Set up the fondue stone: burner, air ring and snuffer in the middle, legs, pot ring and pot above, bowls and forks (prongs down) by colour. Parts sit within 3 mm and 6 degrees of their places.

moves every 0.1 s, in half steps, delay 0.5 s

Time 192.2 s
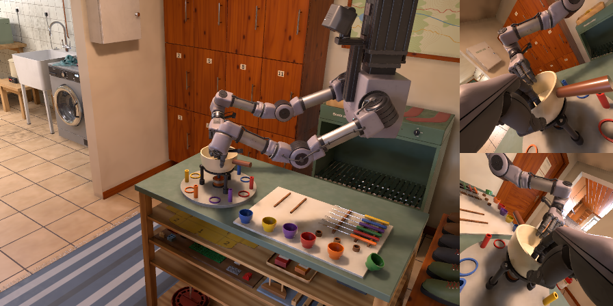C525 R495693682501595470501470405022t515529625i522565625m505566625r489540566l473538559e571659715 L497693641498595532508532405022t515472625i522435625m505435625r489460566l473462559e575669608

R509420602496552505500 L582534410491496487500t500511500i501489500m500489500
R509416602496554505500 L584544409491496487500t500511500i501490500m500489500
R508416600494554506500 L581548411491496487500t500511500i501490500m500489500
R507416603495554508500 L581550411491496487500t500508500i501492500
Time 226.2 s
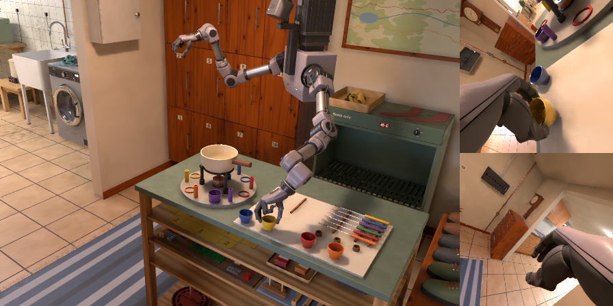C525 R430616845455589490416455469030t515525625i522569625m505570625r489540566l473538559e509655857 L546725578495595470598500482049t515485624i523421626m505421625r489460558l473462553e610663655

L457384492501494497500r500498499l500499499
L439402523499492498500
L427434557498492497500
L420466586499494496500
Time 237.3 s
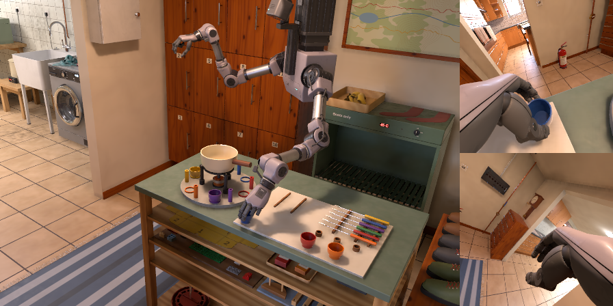C525 R430616845455589490416455469030t515525625i522569625m505570625r489540566l473538559e509655857 L524729591474595516551499586049t515486624i523421625m505421625r489460560l473462555e606677664

hold
hold
B500500505
B500499519
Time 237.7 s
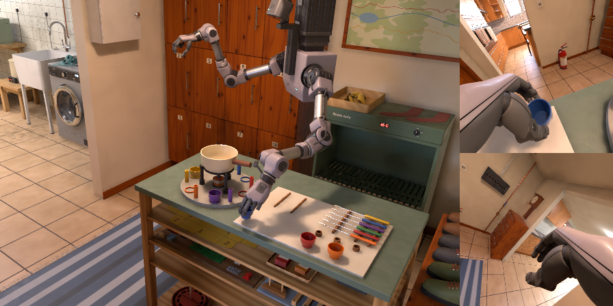C525 R430616845455589490416455469030t515525625i522569625m505570625r489540566l473538559e509655857 L524722591473595516551500586049t514486624i523421625m505421625r488459557l473461553e608675663

B500498537
B501497550
B501497550
B501498540
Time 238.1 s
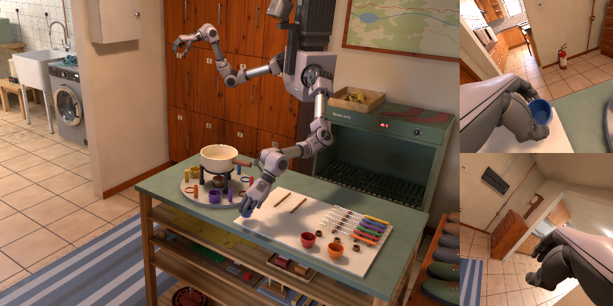C525 R430616845455589490417455469030t515525625i522569625m505570625r489540566l473538559e509655857 L524722591473595516551500586049t515486625i523421625m505421625r488458556l472460551e608675663

B500499521
hold
hold
hold
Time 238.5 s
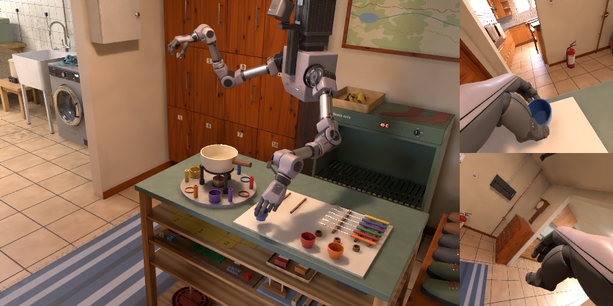C525 R424616824457589485421455459030t515525625i522569625m505570625r489540566l473538559e500655844 L547722583472595513541500591049t515486625i523421625m505421625r488458556l472460551e624675664

hold
hold
L523496506
L545490518499502503500
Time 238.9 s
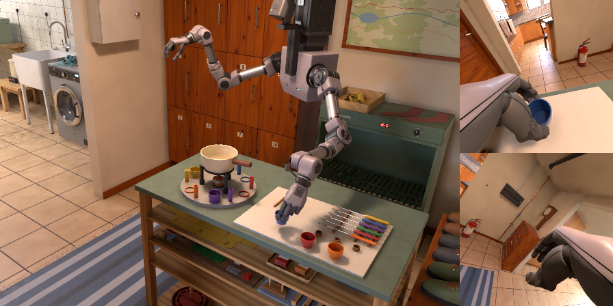C525 R422616814458589483423455455030t515525625i522569625m505570625r489540566l473538559e498655840 L558722580471595512536500593049t515486625i523421625m505421625r488458556l472460551e628675665

L553488544499506503500
L543488570499508503500
L517492596501508504500
L487496616502508503500
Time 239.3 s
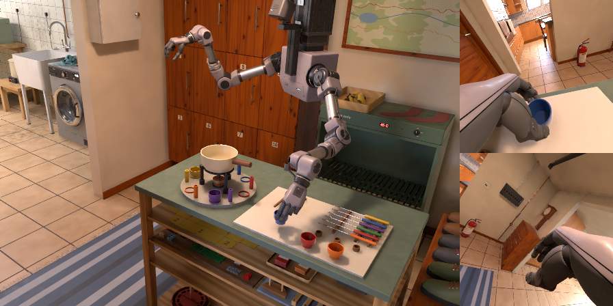C525 R422616814457589483423455455030t515525625i522569625m505570625r489540566l473538559e498655840 L558722581471595512536500593049t515486625i523421625m505421625r488458556l472460551e631674665

L469500628502508503500
L463500627503508505500
L462500628503508505500
L461500626501508504500
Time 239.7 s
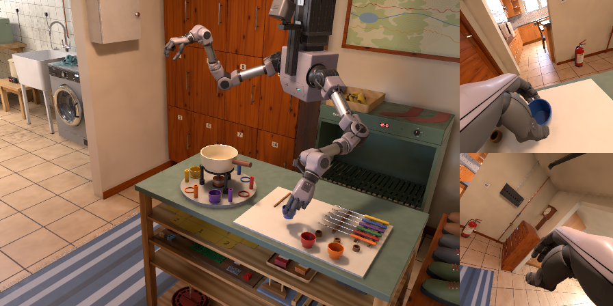C525 R422616814458589483423455455030t515525625i522569625m505570625r489540566l473538559e498655840 L568720592470595511539501592049t515486625i523421625m505421625r488458556l472460551e656662664

L461500623501508504500
L462500621501508504500
L462500621501508504500
L459500624502510503500
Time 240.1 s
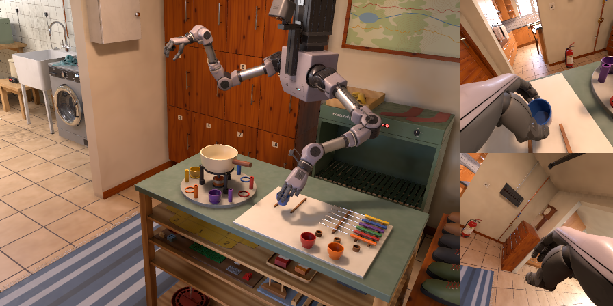C525 R422616814458589483423455455030t515525625i522569625m505570625r489540566l473538559e498655840 L562719619468594514544502590049t515486625i523421625m505421625r488458556l472460551e664661667

L457500624502510503500
L453500622501508504500
L437502594501508504500
L417502556502508503500t503482497r500499499
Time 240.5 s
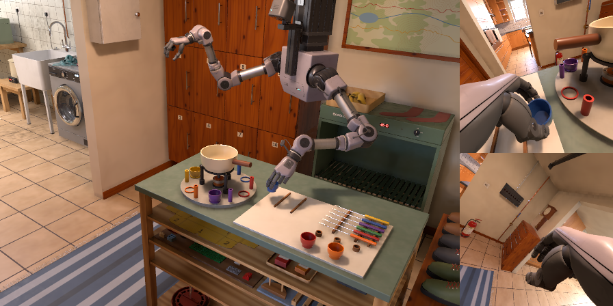C525 R422616814457589483423455455030t515525625i522569625m505570625r489540566l473538559e498655840 L553719646466593515549504587049t515486625i523421625m505421625r488458556l472460551e660685686

L419508522501508502500
L443522501
L470524494
L491512497
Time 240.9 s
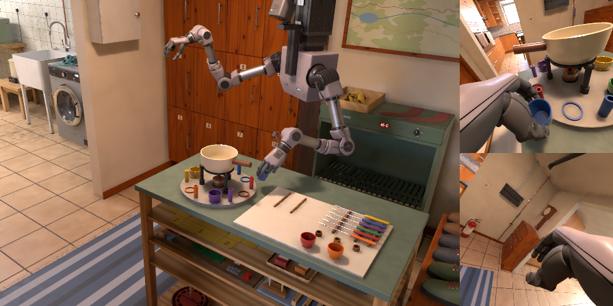C525 R422616814457589483423455455030t515525625i522569625m505570625r489540566l473538559e498655840 L543719672464592518554505584049t515486625i523421625m505421625r488458556l472460551e640707721

L499504498
L502502499
Lt500482497
hold
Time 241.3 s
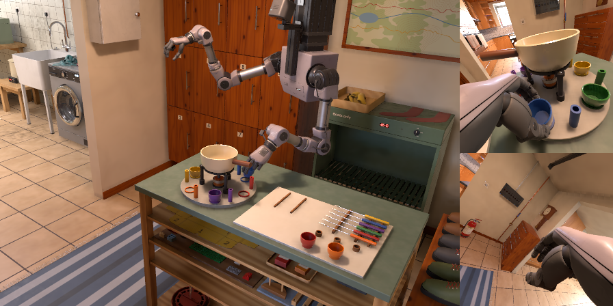C525 R422616814457589483423454455030t515525625i522569625m505570625r489540566l473538559e498655840 L529722676464591520558505581049t516486625i523421625m505422625r488457555l472460551e624709729

hold
L502502499501500504500
L503506501503500508500
L503510501503500508500
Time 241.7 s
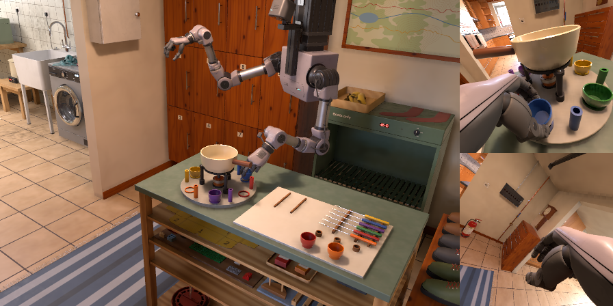C525 R422616814457589483423455455030t515525625i522569625m505570625r489540566l473538559e498655840 L528723676464591520558505582049t516486625i523421625m505422625r488457555l472460551e624709729

L500510500
L502508499
L504506499
L502504499500500493500
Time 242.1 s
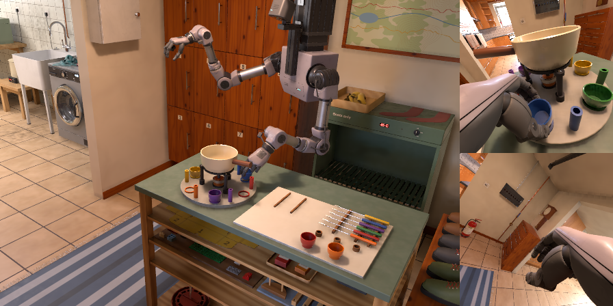C525 R422616814457589483423455455030t515525625i522569625m505570625r489540566l473538559e498655840 L528724676462590520557506582049t515486624i523421625m505422625r488457555l472460551e626709728

L496502501499500484500
L491502501498500482500
L492502503498502487500
L496502501499502491500
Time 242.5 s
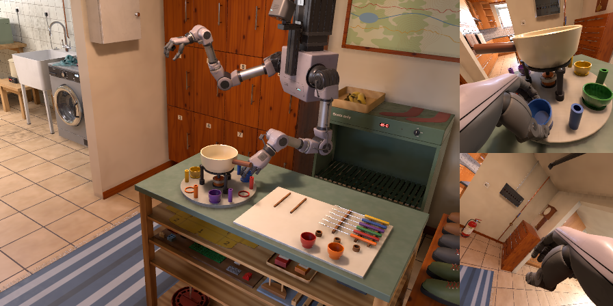C525 R422616814457589483423455455030t515525625i522569625m505570625r489540566l473538559e498655840 L528726676460589521557507582049t515486624i523421625m505422625r488457555l472460551e628709728

hold
hold
hold
hold
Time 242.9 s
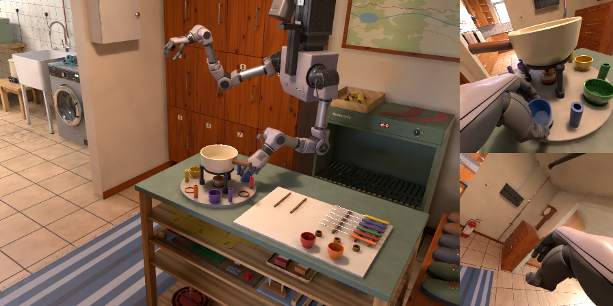C525 R422616814457589483423455455030t515525625i522569625m505570625r489540566l473538559e498655840 L528726676469593520558502582049t515486624i523421625m505421625r488457555l472460551e621709729

L500502500
hold
L500502500
hold
L500502500
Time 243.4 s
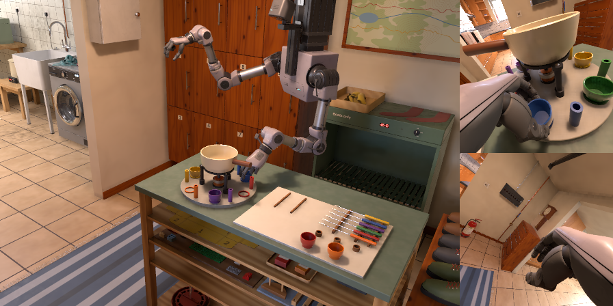C525 R422616814457589483423455455030t515525625i522569625m505570625r489540566l473538559e498655840 L528727676471594520558500581049t515486624i523421625m505421625r488457555l472460551e620709729

hold
L500502500500498500500t500488499i500506500m500506499
Lt500497500i500501500m500502500
L500502500500498500500t500501500i500499500m500499500
hold
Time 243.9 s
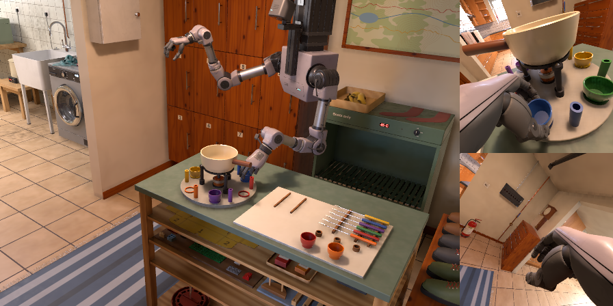C525 R422616814457589483423455455030t515525625i522569625m505570625r489540566l473538559e498655840 L527727676471594520558500581049t516486624i523421625m505422625r488457555l472460551e620709729

Lt500501500i500499500m500499500
Li500499500m500499500
Lt500503500i500496500m500496500
Lt500505500i501494500m500494500r500502504l500501503
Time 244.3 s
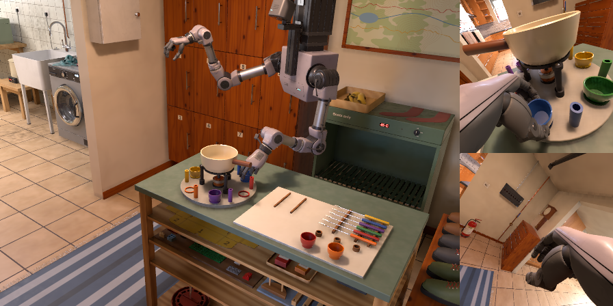C525 R422616814457589483423455455030t515525625i522569625m505570625r489540566l473538559e498655840 L527727676471594520558501582051t516487625i523421626m505421625r488457555l472460551e619709730

Lt500504500i500496500r500503506l500501504
Lm500498500r500502508l500501505
L500492500t499500500l500501505
L501472502500502500500r500500504l500501504
L507454496t500501500i500499500m500499500
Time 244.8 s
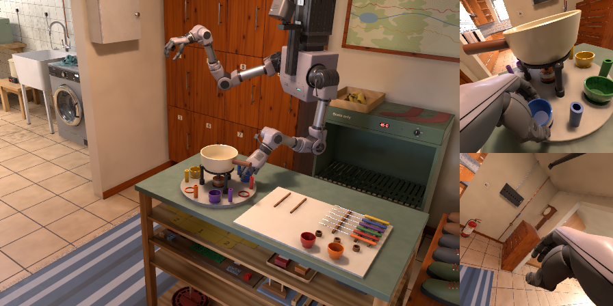C525 R422616814457589483423455455030t515525625i522569625m505570625r489540566l473538559e498655840 L527727676471594520557500582057t516490625i524417626m505417625r488457555l472460551e619709730

L524446482501498502500t500501500r500500502
L547446467501494504500l500500501
L570448450501490504500
L576454436503486505500
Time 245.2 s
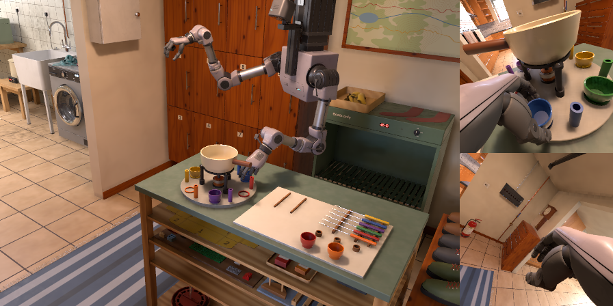C525 R422616814457589483423455455030t515525625i522569625m505570625r489540566l473538559e498655840 L528726676471594520557500582063t515493625i524414626m505414625r489460564l473462557e619709730

L566466421504486507500
L547482412503488508500
L518500400502486506500
L488518393503486505500
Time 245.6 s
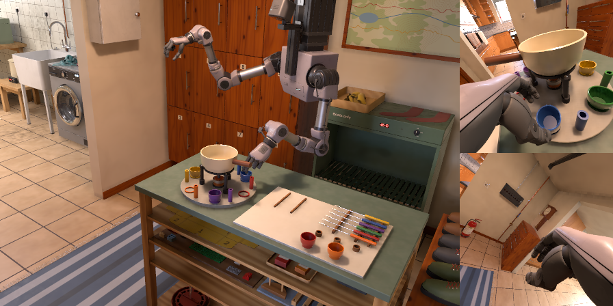C525 R422616814458589483423455455030t515525625i522569625m505570625r489540566l473538559e498655840 L535714671469593519555502583065t515493625i524414626m505413625r489460566l473462559e630707715

L467530402503486508500
L463532417502486506500
L465530439501490504500
L473520458499494503500
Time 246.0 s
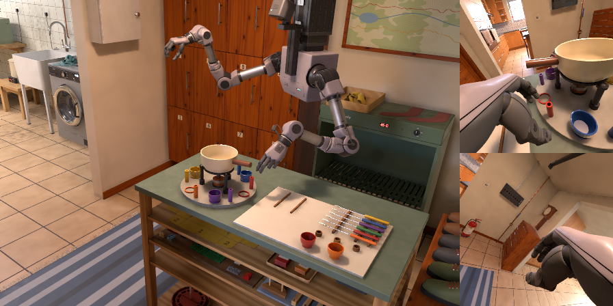C525 R422616814458589483423455455030t515525625i522569625m505570625r489540566l473538559e498655840 L547708653463591517547502589065t515493625i524414626m505413625r489460566l473462560e655686684

L487510480498496501500
hold
hold
hold
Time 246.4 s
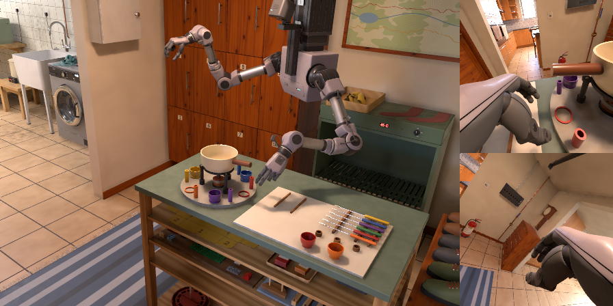C525 R422616814457589483423455455030t515525625i522569625m505570625r489540566l473538559e498655840 L541714634457589516537501593065t515493625i524414626m505413625r489460566l473462560e644689682

hold
hold
B502503504
B509512517
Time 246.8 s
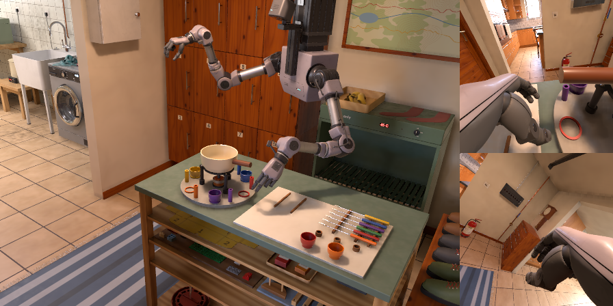C525 R422616814457589483423455455030t515525625i522569625m505570625r489540566l473538559e498655840 L538716630456588515535502594065t515493625i524414626m505413625r489460566l473462560e640691683

B519524535
B526533548
B527535551
B523530543
L501502502 B514519527
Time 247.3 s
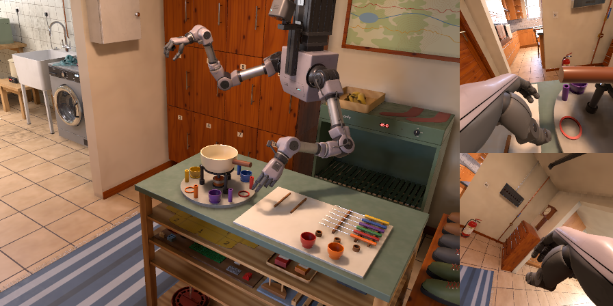C525 R421616812458589483423455454030t515525625i522569625m505570625r489540566l473538559e497655836 L539716628456588514534502594065t515493625i524414626m505413625r489460566l473462560e642691681

hold
hold
hold
hold
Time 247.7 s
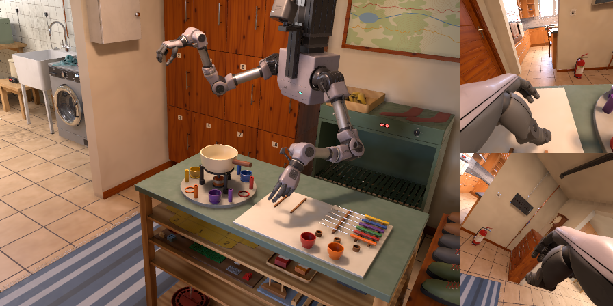C525 R417616768461589477430455444030t515525625i522569625m505570625r489540566l473538559e488655802 L559716602454588508521502598065t515493625i524414626m505413625r489460566l473462560e653691669

hold
hold
L507500478501496502500
L520502454501492504500
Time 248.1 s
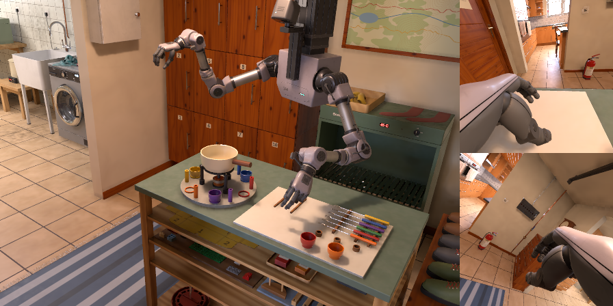C525 R416616759461589476432455442030t515525625i522569625m505570625r489540566l473538559e487655798 L563716598454588507518502598065t515493625i524414626m505413625r489460566l473462560e655691668

L531504427502488506500
L538506408502484506500
L541504394501482509500
L545504389501482509500
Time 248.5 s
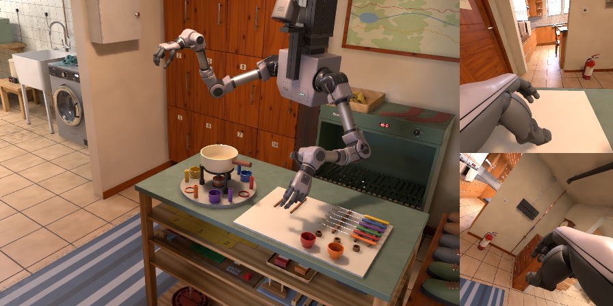C525 R417616759461589476432455442030t515525625i522569625m505570625r489540566l473538559e487655798 L563716597454588507518502598065t515493625i524414626m505413625r489460566l473462560e655690668

L548506390501482509500
L541508402500482507500
L530516425499486506500
L519522452501490504500
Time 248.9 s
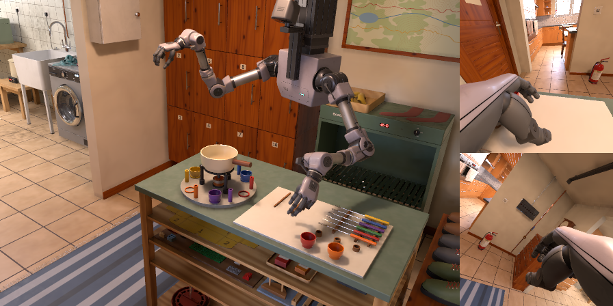C525 R417616759461589476432455442030t515525625i522569625m505570625r489540566l473538559e487655798 L570717580449586503508501600065t515493625i524414626m505413625r489460566l473462560e656684660

L509520477
L503512493
hold
hold
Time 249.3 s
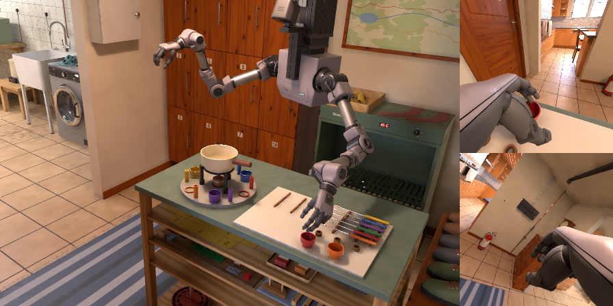C525 R417616759461589476432455442030t515525625i522569625m505570625r489540566l473538559e487655798 L580718558444583497496500600065t515493625i524414626m505413625r489460566l473462560e649680653

hold
hold
hold
hold
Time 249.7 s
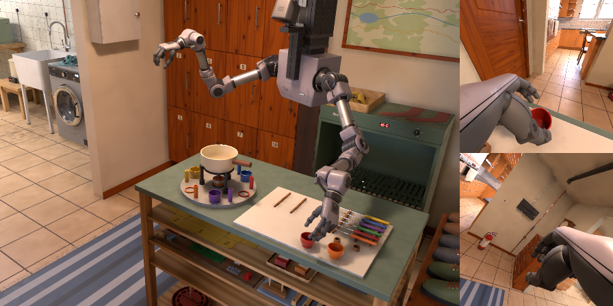C525 R417616759461589476432455442030t515525625i522569625m505570625r489540566l473538559e487655798 L581722553443582496493499600065t515493625i524414626m505413625r489460566l473462560e646680653

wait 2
L498516501
L498532501t500499500i500501500m500502500
L499536503t500496500i500505500m500505500
L500530500t500492500i499508500m500508500
L502518499499498498500t500490500i499510500m500510500
L500508500t500490500i500505500m500505500
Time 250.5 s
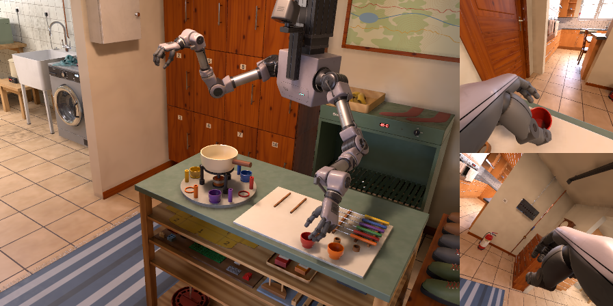C525 R417616759461589476432455442030t515525625i522569625m505570625r489540566l473538559e487655798 L581722553443582496493500600065t515493625i524414626m505413625r489460566l473462560e645681653

L500504500500500500500t500499500i500501500m500501500
Lt500492499i500503499m500504499r500500498l500500499
Lt501485498i500507499m500507498r500500497l500500497
Lt501482497i499508499m500508498r500500497
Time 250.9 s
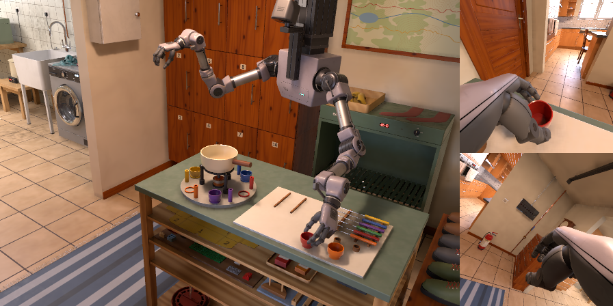C525 R417616759461589476432455442030t515525625i522569625m505570625r489540566l473538559e487655798 L581729553443582496492500600054t515488625i523420626m505419626r489460566l473462560e642683654

Lt501481497i499509499m500509498r500500497l500500498
Lm500510498r500500497l500500498
L499498503r500500497l500500498
L496482505r500500497l500500498
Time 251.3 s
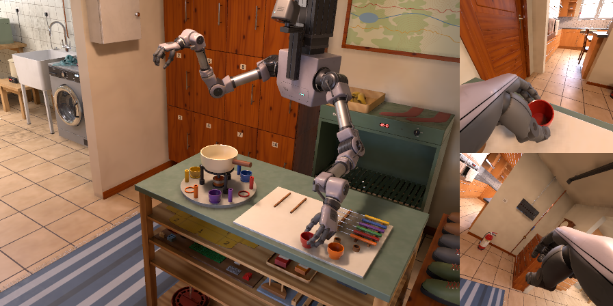C525 R417616759461589476432455442030t515525625i522569625m505570625r489540566l473538559e487655798 L581729553443582495492500600051t515488625i523422625m505421625r489460565l473462559e642683654

L487466513500504500500
L463468534501512502500r500499497l500499498
L440482561504518502500
L424492578505522504500
